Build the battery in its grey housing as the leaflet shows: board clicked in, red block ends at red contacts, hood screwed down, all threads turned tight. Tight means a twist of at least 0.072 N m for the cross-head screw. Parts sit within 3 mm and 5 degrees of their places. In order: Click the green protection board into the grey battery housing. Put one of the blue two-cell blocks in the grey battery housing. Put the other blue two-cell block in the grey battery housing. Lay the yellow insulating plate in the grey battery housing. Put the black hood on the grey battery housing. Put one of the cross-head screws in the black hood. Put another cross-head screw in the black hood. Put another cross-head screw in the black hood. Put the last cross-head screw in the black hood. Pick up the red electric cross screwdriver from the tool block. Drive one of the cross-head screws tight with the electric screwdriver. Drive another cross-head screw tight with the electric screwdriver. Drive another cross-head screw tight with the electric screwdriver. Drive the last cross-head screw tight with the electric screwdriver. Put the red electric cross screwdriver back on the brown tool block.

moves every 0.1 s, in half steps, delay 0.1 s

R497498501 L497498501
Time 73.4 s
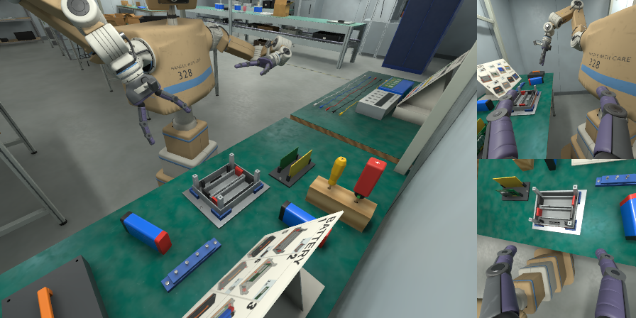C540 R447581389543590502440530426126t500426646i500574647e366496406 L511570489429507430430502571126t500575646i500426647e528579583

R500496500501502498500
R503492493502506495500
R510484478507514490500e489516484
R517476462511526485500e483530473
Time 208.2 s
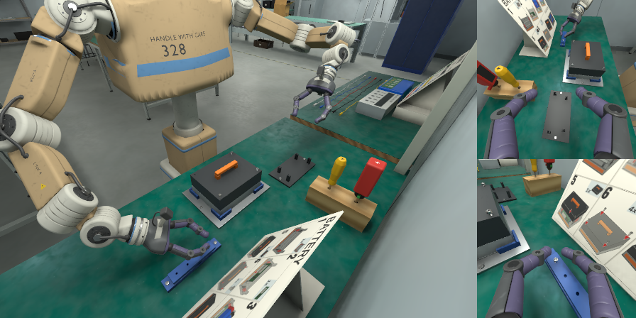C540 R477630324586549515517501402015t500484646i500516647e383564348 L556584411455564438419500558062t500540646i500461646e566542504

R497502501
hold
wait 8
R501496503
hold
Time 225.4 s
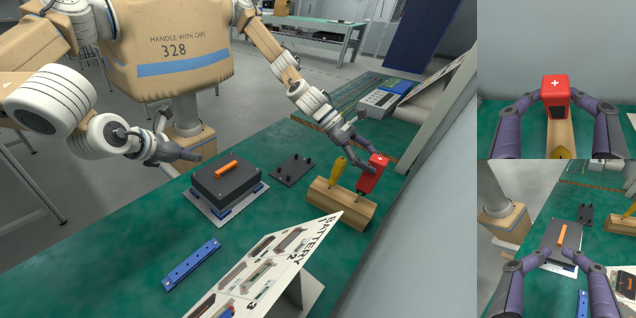C540 R468584357540564566586500448015t500484646i500516646e390536332 L589590357567547442435500424035t500526645i500474646e542558459

R498498504 L498440504
L498436504
L498436504500502500500
L495438502500512500500
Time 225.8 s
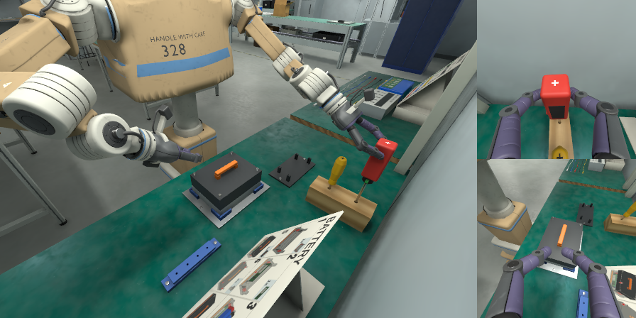C540 R468584357540564566586500448015t500484646i500516646e390536332 L589578357567547442434500425035t500526645i500474646e544556459

L488440501500522500500
L474450499498530499500e507504514
L458462497498536499500e503508512
L448474499500540500500e497516512
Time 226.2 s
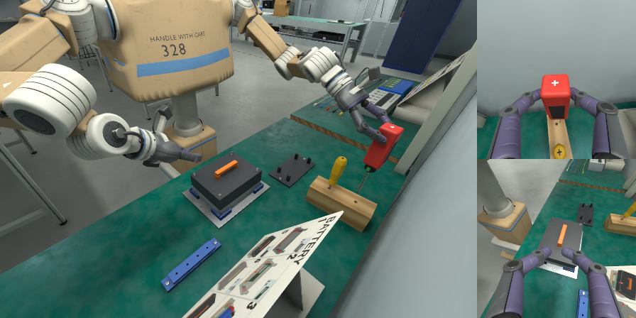C540 R468584357540564566586500448015t500484646i500516646e390536332 L584566356555547431422500438035t500525645i500474646e546556462

L443484505500540500500e492518508
L440488513499540502500e491518509
L442490518499538502500e494512508
L442492522500540500500e499506508
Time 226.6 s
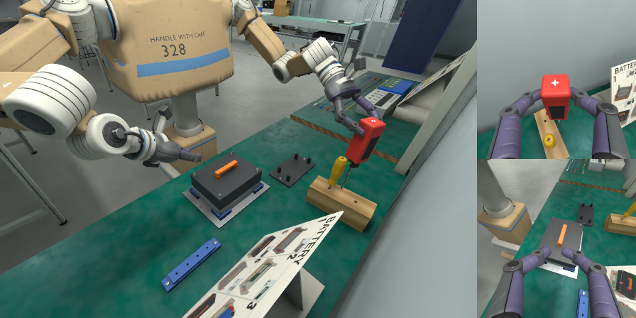C540 R468584357540564566586500448015t500484646i500516646e390536332 L572563357533547418407500463035t500526645i500474646e545560465

L443492525500540500500e506500507
L442494527502540501500e510496507
L443494530501540503500e513490506
L445494530501540503500e515488506
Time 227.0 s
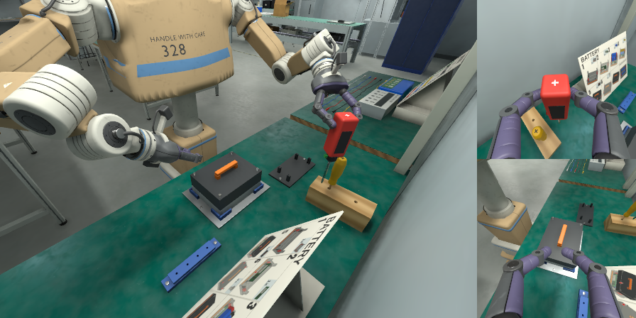C540 R468584357540564566586500448015t500484646i500516646e390536332 L560563361512547412401501487035t500525645i500474646e545562468

L444496532502540501500e516486507
L444494532502540501500e520482509
L444492532501540503500e528474515
L446494533499540502500e535470520
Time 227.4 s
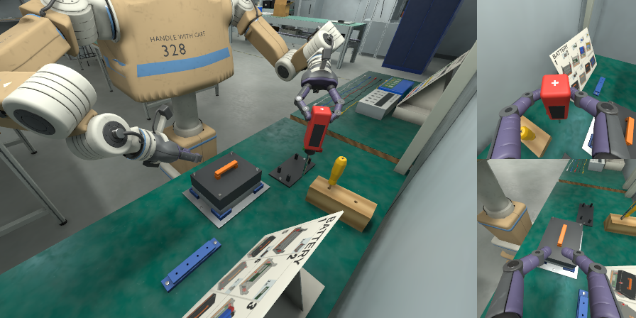C540 R468584357540564566586500448015t500484646i500516646e390536332 L546562368483547413402501520035t500526645i500474646e548560470

L446496533500540500500e533466519
L445498535502542501500e530464516
L445498535501542503500e528462510
L448502534499540502500e525464509
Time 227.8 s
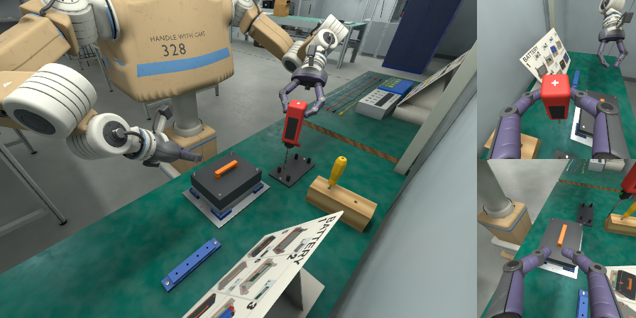C540 R468584357540564566586500448015t500484646i500516646e390535332 L536561374462547421410501544035t500526645i500474646e555554475

L448502534500540500500e521464503
L448506534500540500500e519462497
L451510531502538501500e514462493
L461518524501534503500e509466484
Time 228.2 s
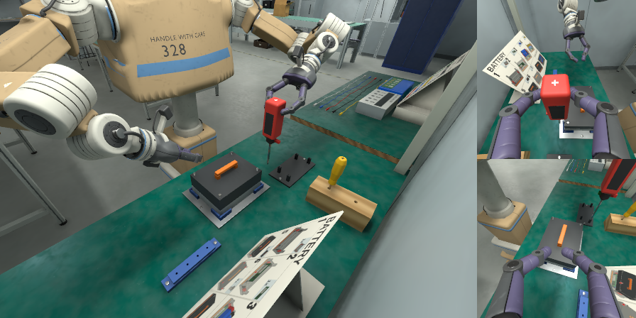C540 R468584357540564566586500448015t500484646i500516646e390536332 L522563382438548438430502571035t500526645i500474646e560547477

L472524518499528502500e504476482
L486520511500518500500e498486484
L495514507e498494490
hold
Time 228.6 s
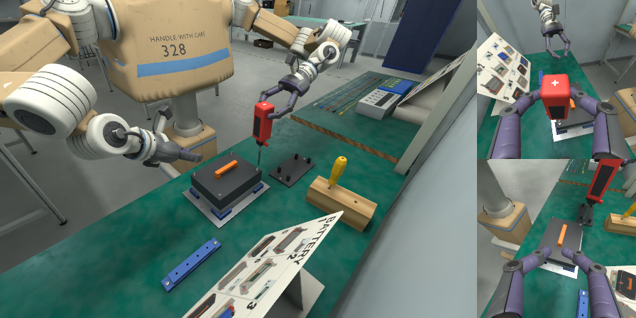C540 R468584357540564566586500448015t500484646i500516646e390536332 L517568385428548449443501582035t500526645i500474646e561542474

hold
hold
hold
hold
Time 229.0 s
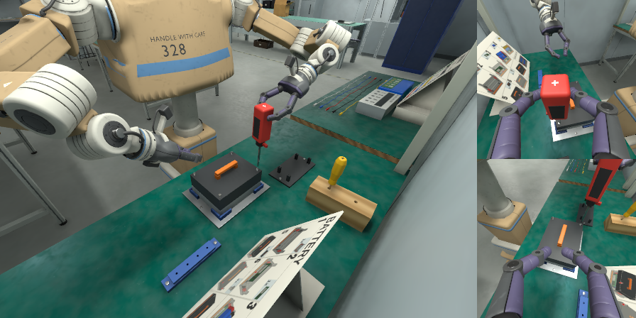C540 R468584357540564566586500448015t500484646i500516646e390536332 L517569385428548449443501582035t500526645i500474646e561542474

hold
hold
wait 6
L499498502
hold
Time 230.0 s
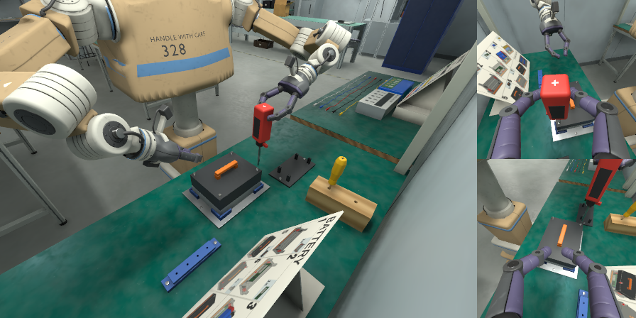C540 R468584357540564566586500448015t500484646i500516646e390536332 L517569385428548449443501582035t500526645i500474646e561542474

hold
hold
L497496501
L496498498
L497500501
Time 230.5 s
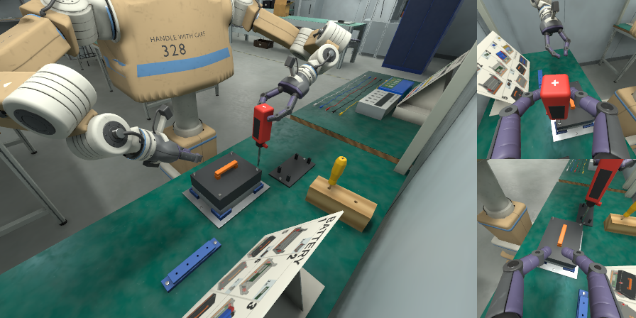C540 R468584357540564566586500448015t500484646i500516646e390536332 L517569385428548449443501582035t500526645i500474646e561542474

L498502504
L500506504
L500508504
L498506504
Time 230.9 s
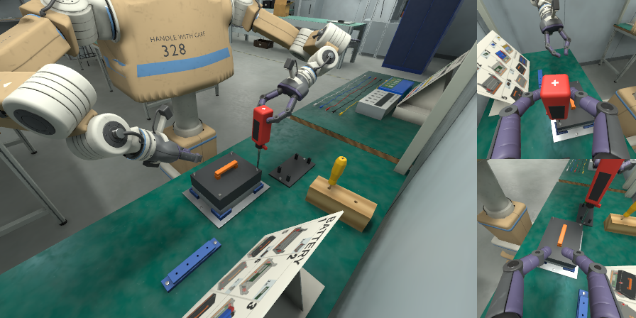C540 R468584357540564566586500448015t500484646i500516646e390536332 L517571384428548449443501582035t500526645i500474646e560543474

L498504504
hold
L500506504
hold
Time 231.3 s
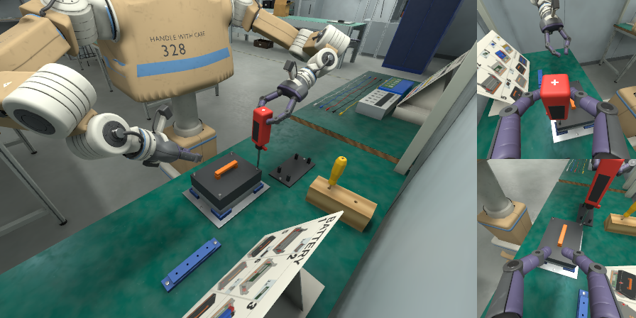C540 R468584357540564566586500448015t500484646i500516646e390536332 L517571384428547449443501582035t500525645i500474646e560543474

hold
hold
hold
L498506504
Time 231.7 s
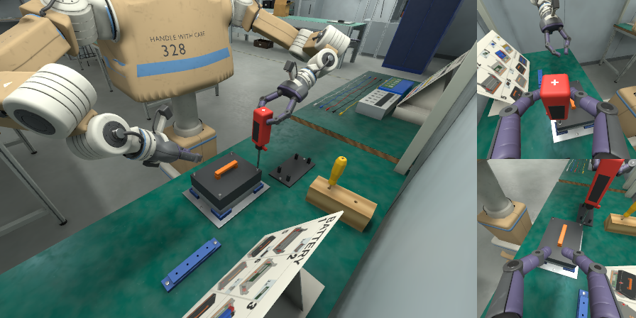C540 R468584357540564566586500448015t500484646i500516646e390536332 L517572384428547449443501582035t500525645i500474646e560543474

hold
Lt500471488i500543477
L500506504
hold
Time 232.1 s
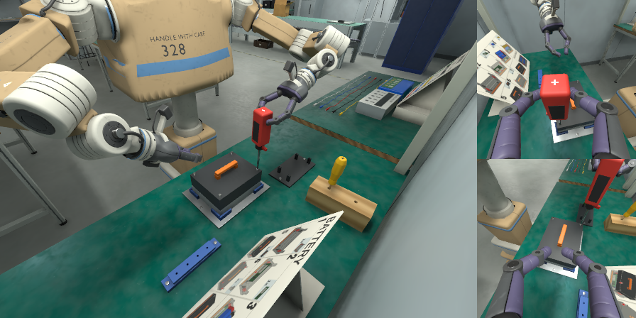C540 R468584357540564566586500448015t500484646i500516646e390536332 L517572384428547449443501582035t500525645i500474646e560543474

hold
L498506504
hold
hold
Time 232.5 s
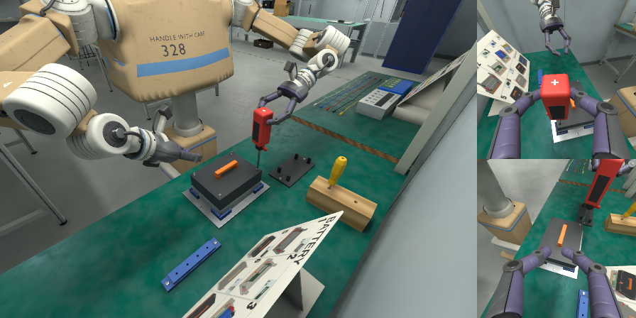C540 R468584357540564566586500448015t500484646i500516646e390536332 L517572384428547449443501582035t500525645i500474646e560543473

L500508504
hold
hold
L498508505
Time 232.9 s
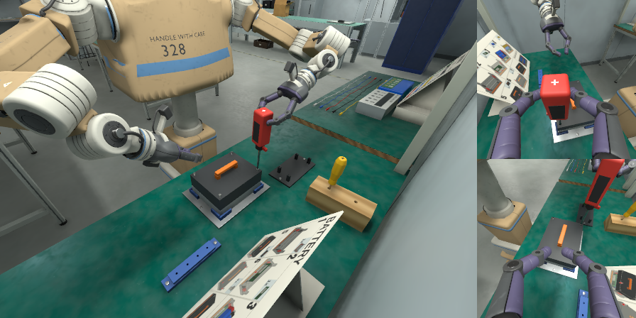C540 R468584357540564566586500448015t500484646i500516646e390536332 L517572384428547449443501582035t500525645i500474646e560543473

hold
hold
hold
hold
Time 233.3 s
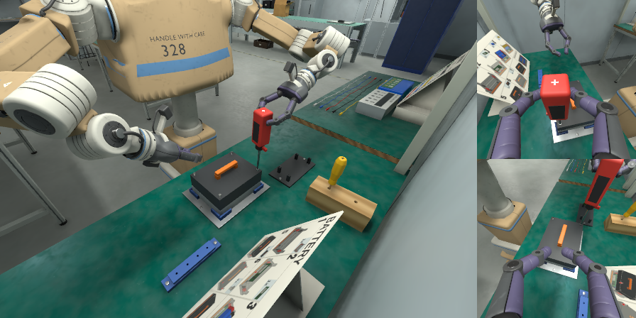C540 R468584357540564566586500448015t500484646i500516646e390536332 L517572384428547449443501582035t500525645i500474646e560543473

hold
hold
hold
hold
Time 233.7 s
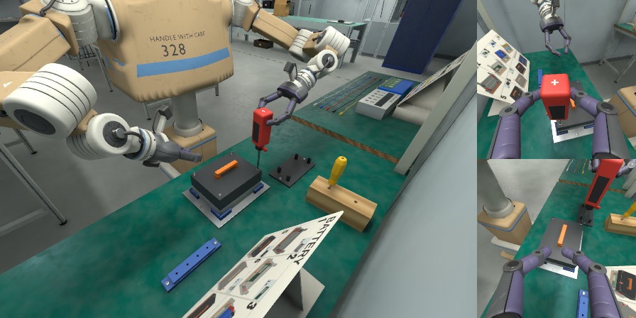C540 R468584357540564566586500448015t500484646i500516646e390536332 L517572384428547449443501582035t500525645i500474646e560543474

hold
hold
hold
hold
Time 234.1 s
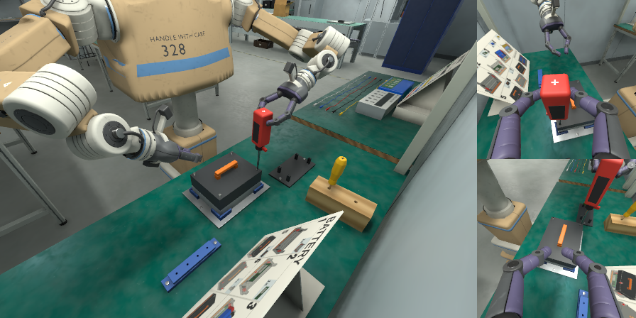C540 R468584357540564566586500448015t500484646i500516646e390536332 L517572384428547449443501582035t500526645i500474646e560543474

hold
hold
hold
hold
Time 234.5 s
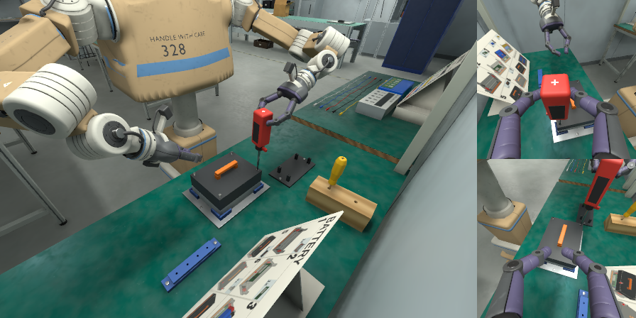C540 R468584357540564566586500448015t500484646i500516646e390536332 L517572384428547449443501582035t500526645i500474646e560544474

hold
hold
hold
hold
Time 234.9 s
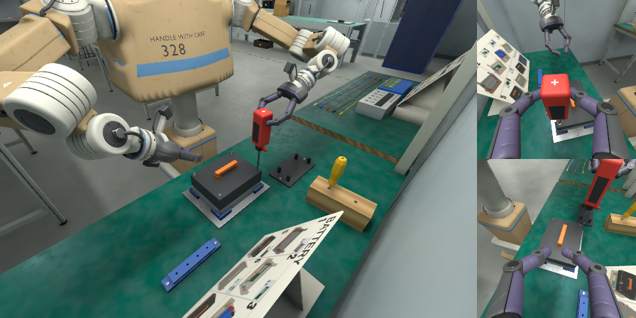C540 R468584357540564566586500448015t500484646i500516646e390536332 L517573384428547449443501582035t500526645i500474646e560544474

hold
hold
hold
hold
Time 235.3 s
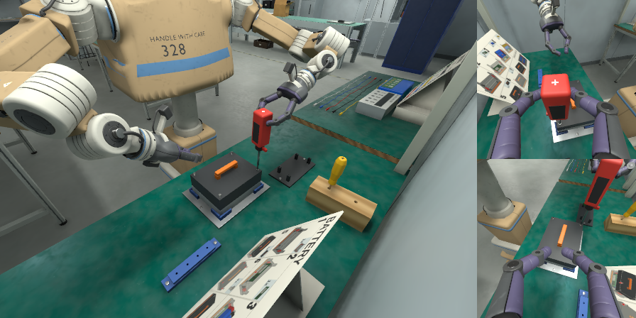C540 R468584357540564566586500448015t500484646i500516646e390536332 L517573384428547449443501582035t500526645i500474646e560544474

hold
hold
Lt500469487i500540480
hold
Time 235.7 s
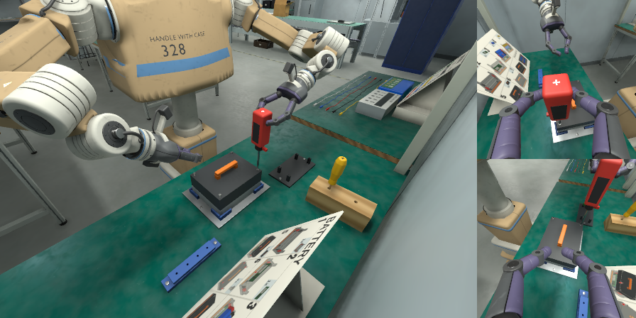C540 R468584357540564566586500448015t500484646i500516646e390536332 L517573384428547449442500582035t500527646i500476645e560544474

hold
hold
Lt500467486i500538482
hold
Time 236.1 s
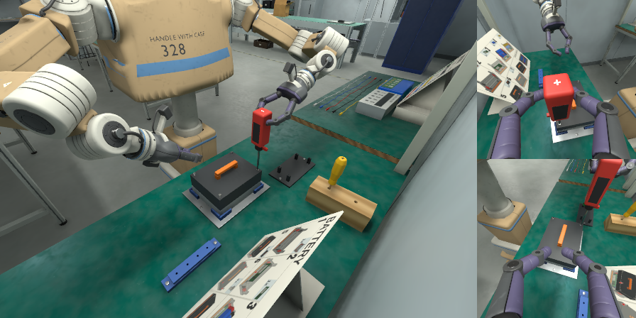C540 R468584357540564566586500448015t500484646i500516646e390536332 L517573384429547448441500581035t500528647i500477644e560544474

hold
hold
hold
L500500504
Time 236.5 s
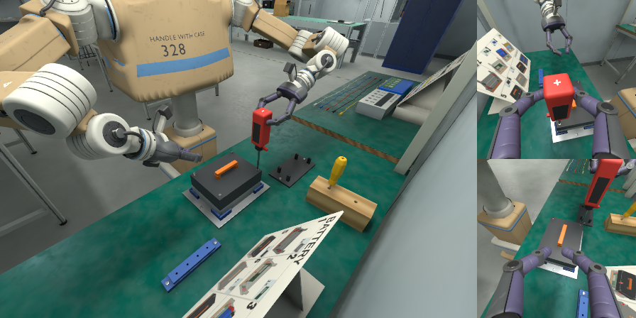C540 R468584357540564566586500448015t500484646i500516646e390536332 L517573384429547448441500581035t500528647i500477644e560544474

L499498506499502497500
L498498505499492497500
L497498507498480499500
L497498507498474499500
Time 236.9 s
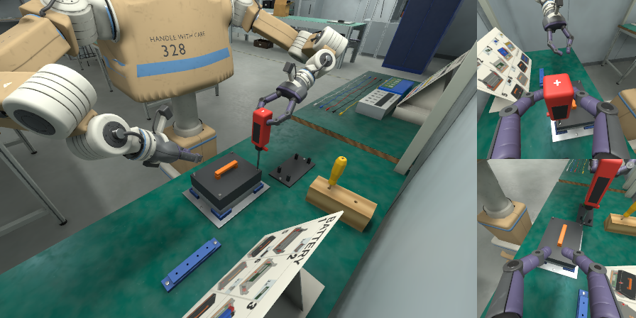C540 R468584357540564566586500448015t500484646i500516646e390536332 L517573384431548446438500579035t500528647i500477644e560545476

L499496508498474499500
L499492506498484499500
L498484504t500467485
L496468505498504499500
